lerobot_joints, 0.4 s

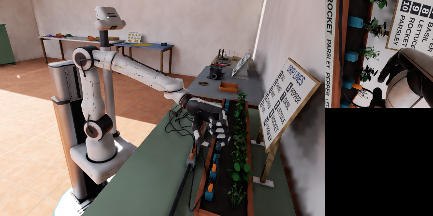R joints -26 -8 117 -87 34 8, 659 109 1015, 62 -63 -46, 71 70 0, 5, tips 25 48 154, 25 86 157, 9 62 105, -14 57 94, -31 56 84. Torso joints 306. Base. Camera 882 -432 1420, -60 68 -43, 74 67 3
{"j1.pos": -25.8, "j2.pos": -8.2, "j3.pos": 116.8, "j4.pos": -87.1, "j5.pos": 33.6, "j6.pos": 8.3, "grip.pos": 4, "thumb_x.pos": 24.9, "thumb_y.pos": 47.6, "thumb_z.pos": 154.5, "index_x.pos": 25.2, "index_y.pos": 86.2, "index_z.pos": 156.7, "middle_x.pos": 9.2, "middle_y.pos": 62.0, "middle_z.pos": 105.4, "ring_x.pos": -13.9, "ring_y.pos": 57.2, "ring_z.pos": 93.5, "little_x.pos": -30.7, "little_y.pos": 55.7, "little_z.pos": 84.2, "t1.pos": 306.0, "forward.pos": 0.0, "left.pos": 0.0, "turn_left.pos": 0.0}

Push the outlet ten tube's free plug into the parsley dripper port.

{"j1.pos": -33.6, "j2.pos": -6.6, "j3.pos": 105.9, "j4.pos": -63.2, "j5.pos": 46.4, "j6.pos": -10.6, "grip.pos": 4, "thumb_x.pos": 24.7, "thumb_y.pos": 47.1, "thumb_z.pos": 154.5, "index_x.pos": 25.0, "index_y.pos": 85.9, "index_z.pos": 156.5, "middle_x.pos": 9.1, "middle_y.pos": 62.5, "middle_z.pos": 105.3, "ring_x.pos": -14.0, "ring_y.pos": 57.2, "ring_z.pos": 93.6, "little_x.pos": -30.4, "little_y.pos": 55.7, "little_z.pos": 84.3, "t1.pos": 306.0, "forward.pos": -0.1, "left.pos": 0.2, "turn_left.pos": 0.0}
